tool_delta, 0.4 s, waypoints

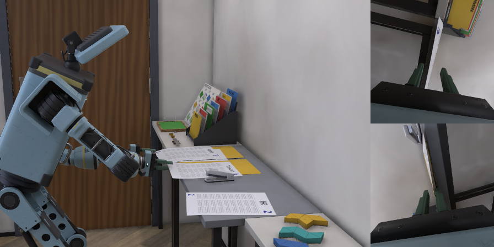R -68 619 1943, 97 15 18, -15 99 -2, 16. L -161 642 2182, 97 7 23, 7 -100 1, 42. Base. Camera 641, 0 21 98, 100 -1 0

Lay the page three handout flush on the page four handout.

R524505465499500500514 L499502530499500500495 B500500500
